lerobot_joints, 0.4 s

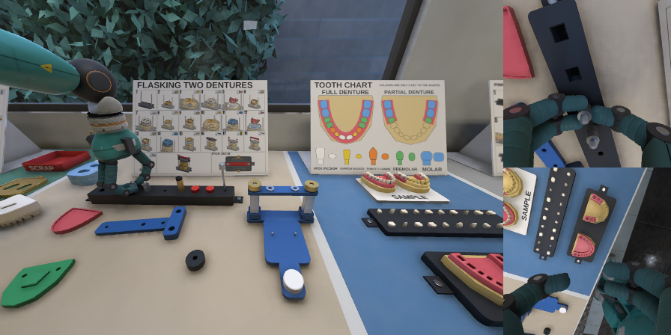R joints 67 100 -49 124 -74 90 22, 333 -360 1042, 0 0 -100, -93 -36 0, 34, tips 0 -27 130, 12 25 130, -12 25 131. L joints 78 55 -83 73 -88 71 13, 539 286 830, -1 -1 -100, 94 -35 0, 3, tips 0 11 129, 12 -8 130, -12 -10 131. Torso joints 485. Base. Head 0 28. Camera 199 0 1069, 88 0 -47, 0 -100 0
{"right_j1.pos": 67.4, "right_j2.pos": 100.1, "right_j3.pos": -48.9, "right_j4.pos": 124.0, "right_j5.pos": -73.9, "right_j6.pos": 90.1, "right_j7.pos": 22.2, "right_grip.pos": 27, "right_thumb_x.pos": 0.0, "right_thumb_y.pos": -26.5, "right_thumb_z.pos": 129.8, "right_index_x.pos": 11.5, "right_index_y.pos": 24.5, "right_index_z.pos": 130.3, "right_middle_x.pos": -11.5, "right_middle_y.pos": 25.5, "right_middle_z.pos": 131.0, "left_j1.pos": 78.1, "left_j2.pos": 55.2, "left_j3.pos": -82.9, "left_j4.pos": 73.0, "left_j5.pos": -87.9, "left_j6.pos": 71.1, "left_j7.pos": 13.1, "left_grip.pos": 3, "left_thumb_x.pos": 0.0, "left_thumb_y.pos": 11.5, "left_thumb_z.pos": 128.8, "left_index_x.pos": 11.5, "left_index_y.pos": -7.7, "left_index_z.pos": 130.2, "left_middle_x.pos": -11.5, "left_middle_y.pos": -10.1, "left_middle_z.pos": 130.9, "t1.pos": 484.9, "forward.pos": 0.0, "left.pos": 0.0, "turn_left.pos": 0.0, "pan.pos": 0.0, "tilt.pos": 28.0}

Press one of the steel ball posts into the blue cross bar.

{"right_j1.pos": 67.3, "right_j2.pos": 100.2, "right_j3.pos": -48.9, "right_j4.pos": 124.0, "right_j5.pos": -73.9, "right_j6.pos": 90.1, "right_j7.pos": 22.2, "right_grip.pos": 27, "right_thumb_x.pos": 0.0, "right_thumb_y.pos": -26.2, "right_thumb_z.pos": 129.7, "right_index_x.pos": 11.5, "right_index_y.pos": 24.8, "right_index_z.pos": 130.4, "right_middle_x.pos": -11.5, "right_middle_y.pos": 25.2, "right_middle_z.pos": 130.9, "left_j1.pos": 81.0, "left_j2.pos": 57.4, "left_j3.pos": -82.0, "left_j4.pos": 76.0, "left_j5.pos": -86.6, "left_j6.pos": 74.4, "left_j7.pos": 15.8, "left_grip.pos": 0, "left_thumb_x.pos": 0.0, "left_thumb_y.pos": 6.6, "left_thumb_z.pos": 125.9, "left_index_x.pos": 11.5, "left_index_y.pos": -3.4, "left_index_z.pos": 128.1, "left_middle_x.pos": -11.5, "left_middle_y.pos": -3.6, "left_middle_z.pos": 127.9, "t1.pos": 485.0, "forward.pos": 0.0, "left.pos": 0.0, "turn_left.pos": 0.0, "pan.pos": 0.0, "tilt.pos": 28.0}
